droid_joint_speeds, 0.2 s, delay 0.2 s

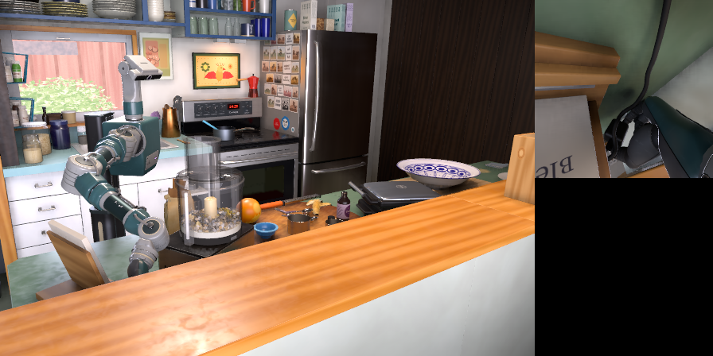R joints 67 86 -88 62 39 -66 -26, 296 -831 55, -64 -75 -17, 60 -35 -72, 22, tips 16 21 124, 14 70 125, 6 45 63, -10 43 56, -22 42 50. Torso joints 714. Base. Camera 752 -1623 612, -10 96 -27, 99 10 1

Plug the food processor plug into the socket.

[-0.04, 0.13, 0.00, 0.20, 0.01, 0.18, -0.63, 0.93, 0.000, 0.000, 0.000, 0.000, 0.000, 0.000, 0.000, 0.000, 0.000, 0.000, 0.000, 0.000, 0.000, 0.000, 0.000, 0.000, 0.000, 0.000, 0.00]
